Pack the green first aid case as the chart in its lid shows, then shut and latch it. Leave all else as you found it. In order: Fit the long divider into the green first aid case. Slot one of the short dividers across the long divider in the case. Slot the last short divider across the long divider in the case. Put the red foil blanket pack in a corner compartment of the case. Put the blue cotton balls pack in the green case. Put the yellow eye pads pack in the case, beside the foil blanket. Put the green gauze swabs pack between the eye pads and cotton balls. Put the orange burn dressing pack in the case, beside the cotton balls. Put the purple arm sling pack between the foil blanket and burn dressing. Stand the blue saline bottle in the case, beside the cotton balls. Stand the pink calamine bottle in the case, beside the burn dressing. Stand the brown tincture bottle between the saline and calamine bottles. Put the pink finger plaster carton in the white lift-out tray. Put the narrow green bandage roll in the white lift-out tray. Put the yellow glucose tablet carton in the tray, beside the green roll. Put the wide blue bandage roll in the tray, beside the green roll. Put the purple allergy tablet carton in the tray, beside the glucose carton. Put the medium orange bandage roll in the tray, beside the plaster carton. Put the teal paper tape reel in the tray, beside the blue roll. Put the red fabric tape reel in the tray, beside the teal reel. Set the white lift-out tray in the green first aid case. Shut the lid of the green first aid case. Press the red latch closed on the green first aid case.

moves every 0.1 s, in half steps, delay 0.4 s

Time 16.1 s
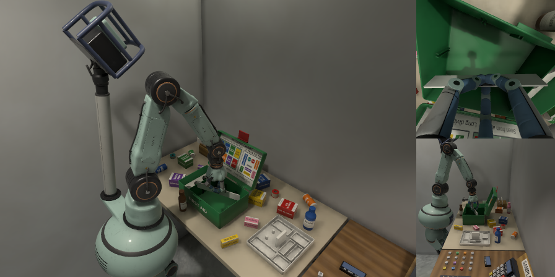C531 R507715493505600506451497587000t500492645i506502646m492505647e460580470

R500504500500518500500
hold
hold
hold
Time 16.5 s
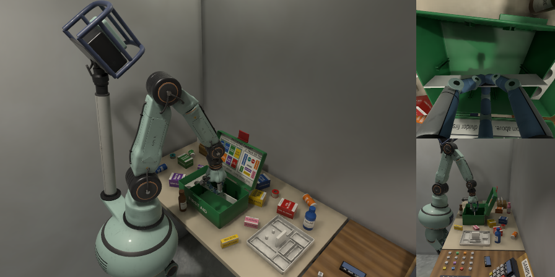C531 R507717493506600505475497597000t500492645i506502646m492505647e460581471

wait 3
R500506500t500511494i488497494m516489489
R498512499
R498516499
R500516500
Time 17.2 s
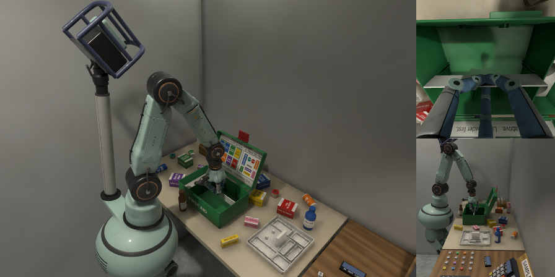C531 R507717493506600505480497598000t500492645i506502646m492505647e461581471

R500512500
hold
hold
hold
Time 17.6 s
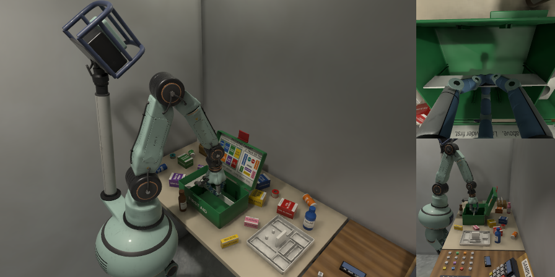C531 R507720493506600505480497598000t500493645i506503646m492505647e463582473

hold
R500514500
R500528500500500503500
R502534501
R502536501
R500534500
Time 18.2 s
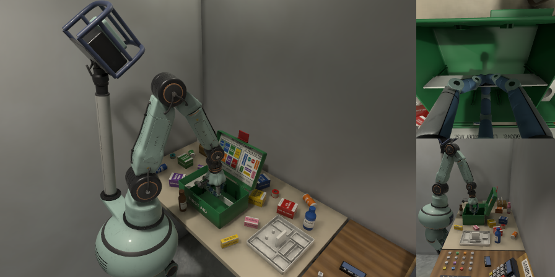C531 R507721493506600505480497598000t500493645i506503646m492505647e465583473

R500530500
R500518500502500501500
hold
hold
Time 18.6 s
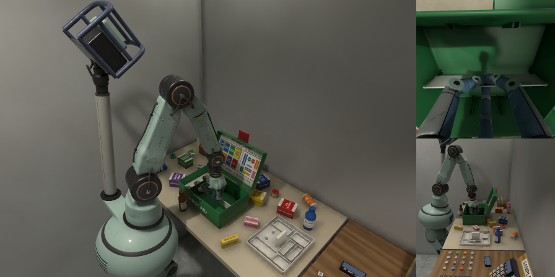C531 R507729493505600505480496598000t500493645i506503646m492505647e473587477

hold
Rt500508496i491498495m512491492
Rt500503499i497499499m504497498
Rt500499500i501501500m499501500
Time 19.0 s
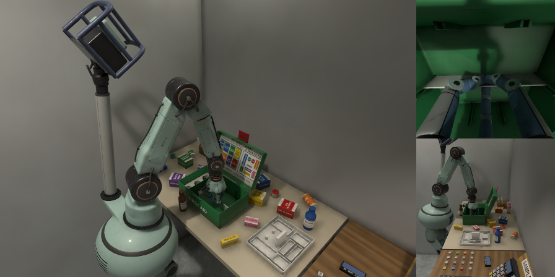C531 R507732493504600505480496598000t500493645i506503646m492505647e475588478

Rt500497500i503502500m497502500
Rt500496500i503502500
hold
Rt500498500
Rm499500500
Rt500501500
